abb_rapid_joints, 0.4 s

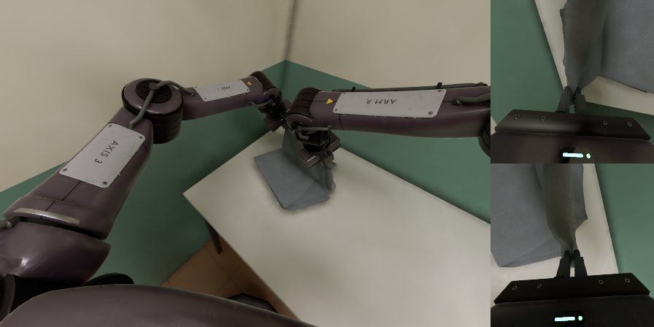R joints 112 7 -124 82 -77 -3 123, 600 -131 179, 37 -38 -85, 52 -67 53, 7. L joints 95 8 -112 48 -37 10 -1, 766 4 178, 51 -37 -78, -45 66 -61, 8. Torso joints 737. Base. Head 14 49. Camera 134 19 645, 64 16 -75, 25 -97 0
T_ROB_R: MoveAbsJ [111.7,7.0,-124.3,82.0,-77.3,-3.0,123.4], vmax, fine, tool0;
T_ROB_R: g_MoveTo 7.0;
T_ROB_L: MoveAbsJ [94.7,8.5,-112.3,48.1,-36.7,10.3,-0.5], vmax, fine, tool0;
T_ROB_L: g_MoveTo 8.0;
Set_torso [737.4];
Set_base [0.0,0.0,0.0];
Set_head [14.3,48.7];

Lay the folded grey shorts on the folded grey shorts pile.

T_ROB_R: MoveAbsJ [112.5,1.5,-127.7,80.4,-76.8,1.7,126.0], vmax, fine, tool0;
T_ROB_R: g_MoveTo 4.7;
T_ROB_L: MoveAbsJ [94.5,13.5,-111.7,54.7,-35.1,8.0,-0.7], vmax, fine, tool0;
T_ROB_L: g_MoveTo 5.5;
